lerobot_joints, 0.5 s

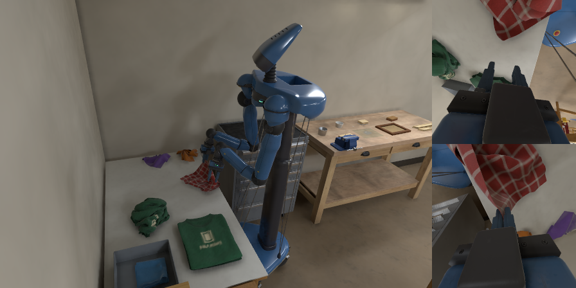R joints 10 -18 133 2 -103 -99, 346 -255 126, 20 0 -98, 98 0 20, 6. L joints -55 1 112 -24 -113 -55, 346 -17 126, 29 24 -93, -95 21 -24, 40. Torso joints 759. Base. Camera 733 1431 1206, -24 -85 -48, -97 25 3
{"right_j1.pos": 10.1, "right_j2.pos": -18.5, "right_j3.pos": 133.0, "right_j4.pos": 2.0, "right_j5.pos": -103.0, "right_j6.pos": -99.4, "right_grip.pos": 7, "left_j1.pos": -54.9, "left_j2.pos": 1.2, "left_j3.pos": 112.2, "left_j4.pos": -24.1, "left_j5.pos": -113.4, "left_j6.pos": -55.5, "left_grip.pos": 43, "t1.pos": 758.6, "forward.pos": 0.0, "left.pos": 0.0, "turn_left.pos": 0.0}

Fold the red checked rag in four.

{"right_j1.pos": 10.1, "right_j2.pos": -18.5, "right_j3.pos": 133.0, "right_j4.pos": 2.0, "right_j5.pos": -103.0, "right_j6.pos": -99.4, "right_grip.pos": 6, "left_j1.pos": -54.9, "left_j2.pos": 1.2, "left_j3.pos": 112.2, "left_j4.pos": -24.1, "left_j5.pos": -113.4, "left_j6.pos": -55.5, "left_grip.pos": 43, "t1.pos": 758.6, "forward.pos": 0.0, "left.pos": 0.0, "turn_left.pos": 0.0}
